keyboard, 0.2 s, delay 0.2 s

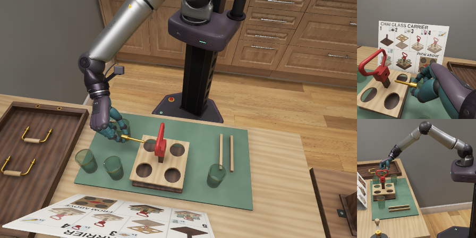R -148 585 376, 53 83 -19, -26 -6 -96, 5, tips 15 33 124, 16 60 125, 6 45 63, -10 43 56, -22 42 50. Camera 734, 4 79 61, 100 -5 0

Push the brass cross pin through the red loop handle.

> d6 r1 s2 x5
